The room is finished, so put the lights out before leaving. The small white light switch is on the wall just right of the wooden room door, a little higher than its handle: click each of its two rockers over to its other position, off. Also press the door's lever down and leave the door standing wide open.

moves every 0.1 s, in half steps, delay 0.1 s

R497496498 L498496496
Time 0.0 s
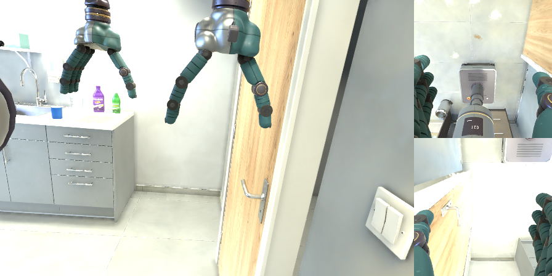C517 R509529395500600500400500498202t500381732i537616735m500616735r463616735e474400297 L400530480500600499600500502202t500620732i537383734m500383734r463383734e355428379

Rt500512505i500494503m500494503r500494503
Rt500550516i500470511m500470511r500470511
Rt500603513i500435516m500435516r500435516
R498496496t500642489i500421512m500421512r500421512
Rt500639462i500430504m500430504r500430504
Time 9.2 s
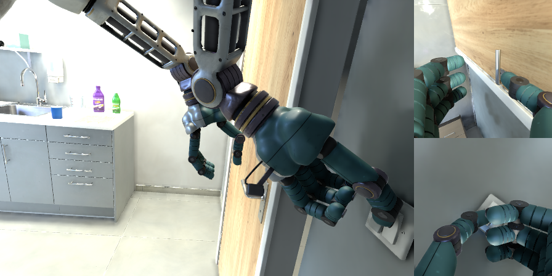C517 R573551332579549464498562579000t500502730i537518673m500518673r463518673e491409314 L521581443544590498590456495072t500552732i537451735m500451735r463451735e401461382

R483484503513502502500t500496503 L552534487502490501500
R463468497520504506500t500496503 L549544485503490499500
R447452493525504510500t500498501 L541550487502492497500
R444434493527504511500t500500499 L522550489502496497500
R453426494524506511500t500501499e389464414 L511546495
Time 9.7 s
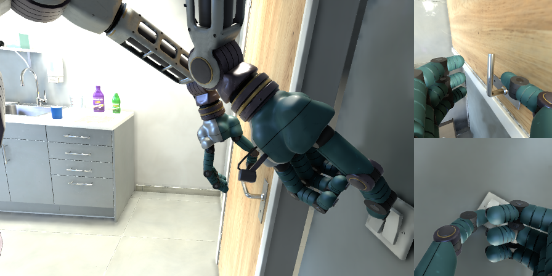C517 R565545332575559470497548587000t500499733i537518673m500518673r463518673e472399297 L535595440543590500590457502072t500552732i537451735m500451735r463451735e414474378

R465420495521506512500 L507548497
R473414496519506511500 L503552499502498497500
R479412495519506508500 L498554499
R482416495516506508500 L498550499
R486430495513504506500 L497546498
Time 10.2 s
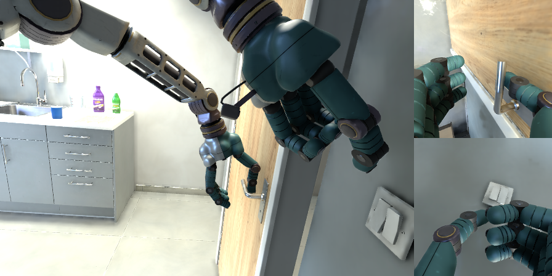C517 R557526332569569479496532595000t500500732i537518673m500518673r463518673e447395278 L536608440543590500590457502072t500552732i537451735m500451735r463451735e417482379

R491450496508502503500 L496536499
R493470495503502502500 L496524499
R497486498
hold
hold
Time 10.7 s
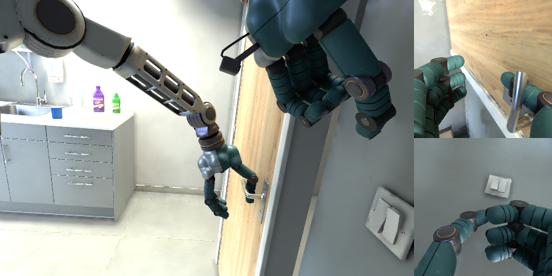C517 R555515331566573483496525597000t500500732i537518673m500518673r463518673e438397267 L536617440544590501590456502072t500552732i537451735m500451735r463451735e417488380

hold
hold
L498496499
R495494497
hold
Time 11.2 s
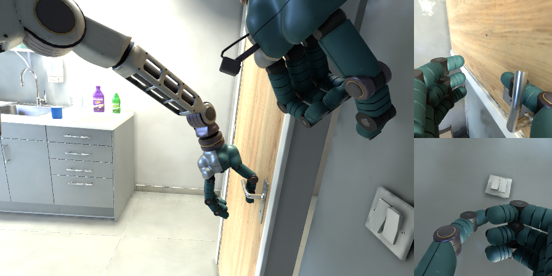C517 R555515331566573482497526597000t500500732i537518673m500518673r463518673e438397268 L536617440544590501590456502072t500552732i537451735m500451735r463451735e417488380

hold
hold
R501514498495500497500
R504534501490498493500
R509560504484496492500
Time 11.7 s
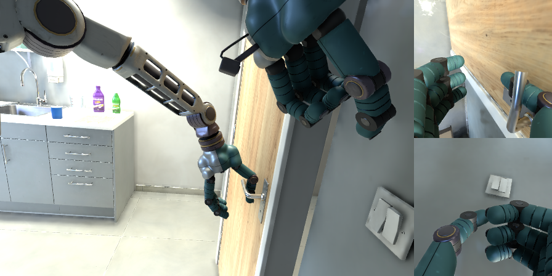C517 R555516331567572482497527596000t500500732i537518673m500518673r463518673e439397269 L536617440544590501590456502072t500552732i537451735m500451735r463451735e418488380

R514574505480496491500
R517578504479494488500
R515574503479494488500
R516570501479494488500
R521566502481494489500
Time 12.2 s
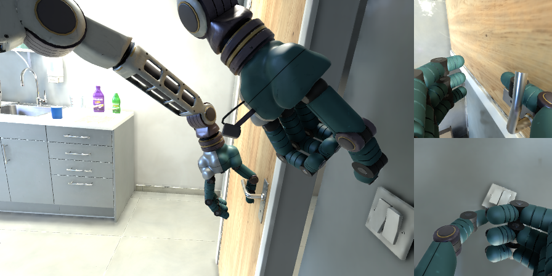C517 R560535332574562472498544590000t500500732i537518673m500518673r463518673e462397291 L537617440544590502590456502072t500552732i537451735m500451735r463451735e418487380

R528564502482494490500
R534552499489496495500
R538538497495498497500
R532516495
R527502496
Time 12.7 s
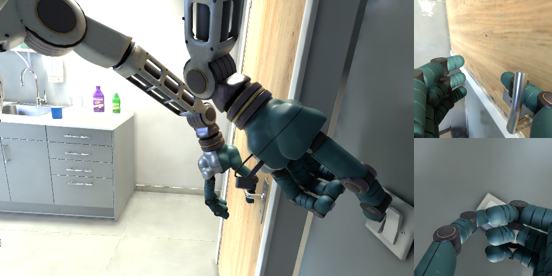C517 R570551333579552466499556583000t500500732i537518673m500518673r463518673e488407311 L537617440544590502590456502072t500552732i537451735m500451735r463451735e417487380

R522494496502498501500
R521494497
R524496500
R519496504t500497502 L501498498
R501494503503500499500
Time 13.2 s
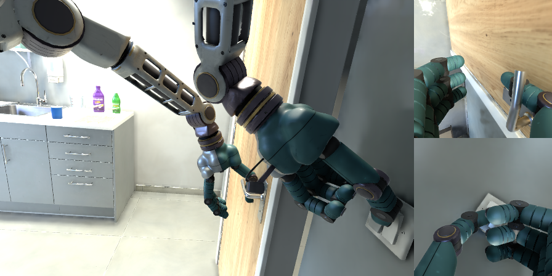C517 R573551332578553466498556583000t500502730i537518673m500518673r463518673e489407311 L536616440544590501590456503072t500552732i537451735m500451735r463451735e418488380

R479488503506500502500t500496503
R454472500508502503500
R431452501509504504500t500499501
R431430506511504505500
R444420508510504507500t500501499 L495492497
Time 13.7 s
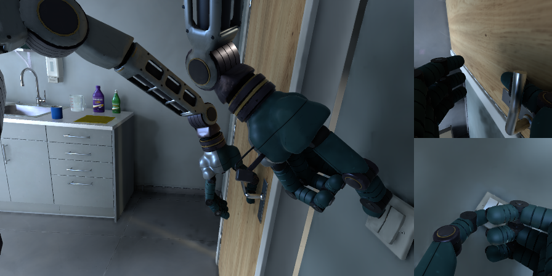C517 R566547334577556469498551586000t500499733i537518673m500518673r463518673e480402305 L537617440544590501590456502072t500552732i537451735m500451735r463451735e418487380

R460424509507504507500e425476446
R476432507505504506500
R487448508
R491464506502504501500 L498498499
R494480501
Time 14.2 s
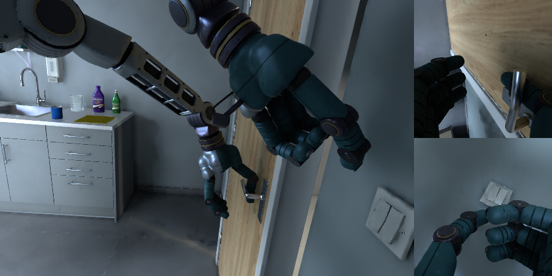C517 R555529336573562471497546589000t500500732i537518673m500518673r463518673e459396289 L537617440544590501590456502072t500552732i537451735m500451735r463451735e418488380

hold
R496496495500500500500
hold
hold
L497514498
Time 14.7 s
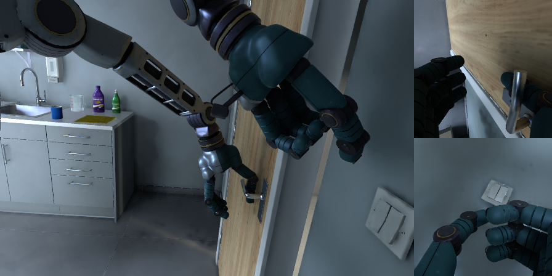C517 R555527337573562471497545589000t500500732i537518673m500518673r463518673e458396288 L536617440544590501590456502072t500552732i537451735m500451735r463451735e418488380

L497536498
L498552496
L499552497
L495562497
L493572495
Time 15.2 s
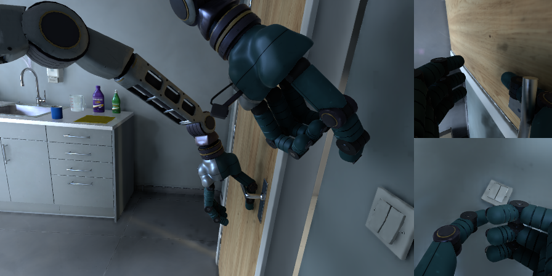C517 R555527337573562471497545589000t500500732i537518673m500518673r463518673e458396288 L537625440544590501590456502073t500553732i537451735m500451735r463451735e419495381

L493568495
L491558496
L486538495t500497501
L481524492502502501500t500496501
L470512494503506502500
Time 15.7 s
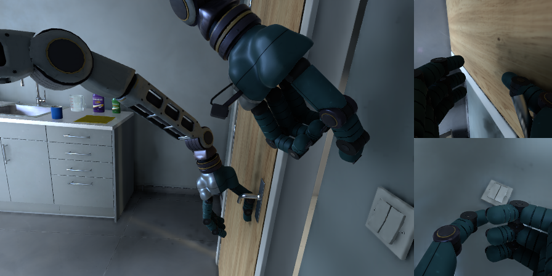C517 R555527337573562471497545589000t500500732i537518673m500518673r463518673e458396288 L536638441544590500590456503074t500553732i537451735m500451735r463451735e419505382

L459508496503508502500
R498496499 L445502499502510501500t500497500
L434490501503512499500t500497500e455466537
L423474503503514499500e444452539
L416460503503516499500t500497500e438444538
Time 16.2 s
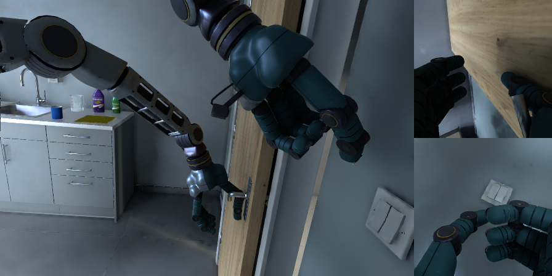C517 R555527337573562470497545589000t500500732i537518673m500518673r463518673e458396288 L526636443544590498590456497073t500552732i537451735m500451735r463451735e412498388

L410452504504518501500e431442538
R497496493 L405452508504520501500e429446534
L402458516504522501500
L399468521503522499500t500499499
L398476525503522499500
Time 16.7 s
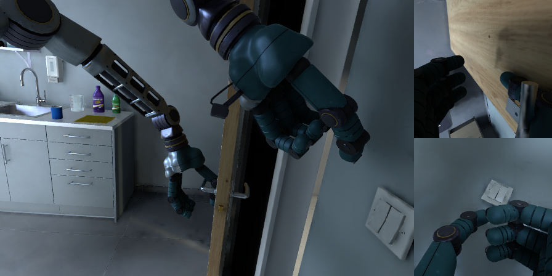C517 R555527336573562470498545589000t500500732i537518673m500518673r463518673e458396288 L500624448542590491588457483071t500550732i537451735m500451735r463451735e388481399

R497496498 L398480532503520499500t500500499
L400480540500520500500t500502500
L403482543498520499500
L405484547497520501500
L405486551499518502500t500501500
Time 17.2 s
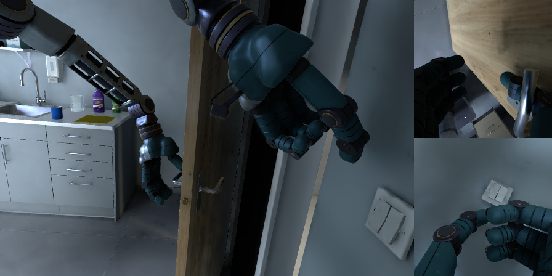C517 R555527337573562471497545589000t500500732i537518673m500518673r463518673e458396288 L474620458541590484583456466072t500552732i537451735m500451735r463451735e370480406

L405482554500518500500
L407484555501518498500e449540526
L414484562507518493500e441534523
L419486568515518489500
R498496499 L426484573522518486500
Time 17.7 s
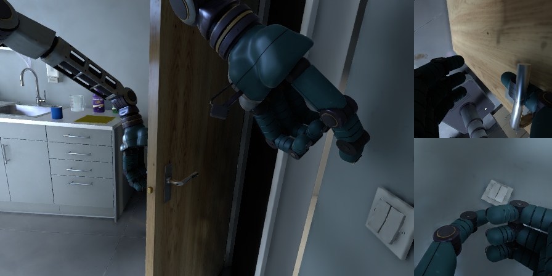C517 R555527337573562471497545589000t500500732i537518673m500518673r463518673e458396287 L449617474540590481575456450073t500552732i537451735m500451735r463451735e354485411

L428484574523518484500
L433484570521516483500
L439486568518514484500
L447486560517512485500
R498496496 L454490553515510486500
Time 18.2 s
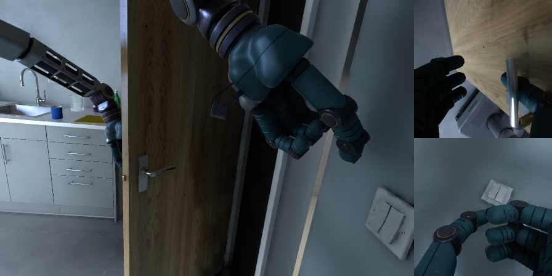C517 R555527337573562470497545589000t500500732i537518673m500518673r463518673e458396288 L433614492549586491560458432073t500552732i537451735m500451735r463451735e339489414

L464492546512508486500
L471494539510508490500
L479494531508506491500
L484494523507504493500
L491496513
